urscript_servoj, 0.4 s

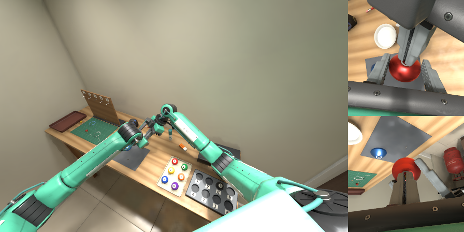R joints 39 15 -29 87 -112 90 128, 637 -44 961, 0 68 -74, -100 0 0, 3. L joints 53 17 -65 99 -146 82 -1, 635 -25 947, 48 -22 -85, -84 -41 -37, 54. Torso joints 705. Camera 137 -30 1507, 73 -26 -63, -34 -94 0
servoj([0.6894, 0.2669, -0.5033, 1.5214, -1.9506, 1.5736, 2.2342]) # right
rq_move(249) # right
servoj([0.9242, 0.2975, -1.1300, 1.7226, -2.5548, 1.4300, -0.0220]) # left
rq_move(130) # left
set_torso([0.705])

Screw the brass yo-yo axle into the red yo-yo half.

servoj([0.6631, 0.2128, -0.4265, 1.5178, -2.0076, 1.6345, 2.8305]) # right
rq_move(226) # right
servoj([0.9250, 0.2969, -1.1298, 1.7221, -2.5535, 1.4310, -0.0224]) # left
rq_move(152) # left
